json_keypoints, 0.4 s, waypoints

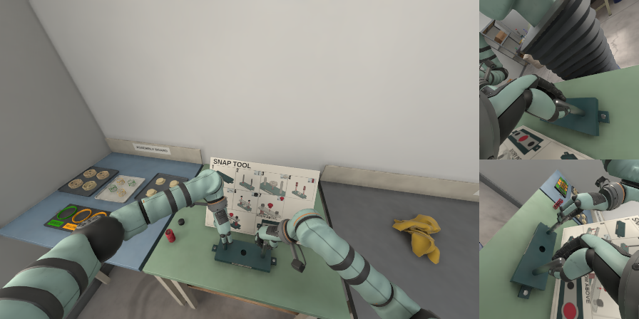R 348 -141 902, 0 -1 -100, 61 79 -1, 9, tips 11 28 104, 18 50 105, 3 48 104. L 395 -7 903, 0 -1 -100, 93 37 0, 9, tips 14 -29 104, 18 -51 104, 4 -51 105. Base. Camera 114 -15 1455, 78 -12 -61, -15 -99 1
{"right": {"points": [348.2, -140.0, 1022.2, 338.9, -152.3, 902.3, 356.7, -129.4, 902.1], "thumb": [10.8, 27.7, 104.0], "index": [18.0, 50.4, 104.6], "middle": [3.5, 48.3, 104.1]}, "left": {"points": [395.2, -5.6, 1022.9, 408.7, -1.2, 902.8, 381.7, -12.0, 902.9], "thumb": [13.7, -29.0, 103.7], "index": [18.0, -50.8, 104.2], "middle": [3.6, -50.6, 104.6]}, "base": [0.0, 0.0, 0.000]}

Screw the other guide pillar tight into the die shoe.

{"right": {"points": [347.6, -140.3, 1022.1, 337.2, -151.6, 902.0, 358.3, -128.2, 902.1], "thumb": [10.8, 26.7, 104.0], "index": [17.9, 51.5, 104.7], "middle": [3.4, 50.3, 104.2]}, "left": {"points": [394.4, -7.7, 1023.8, 409.2, -2.9, 903.8, 379.0, -12.5, 903.8], "thumb": [13.0, -28.7, 103.8], "index": [17.8, -52.8, 104.1], "middle": [3.5, -53.3, 104.4]}, "base": [0.1, 0.0, 0.000]}
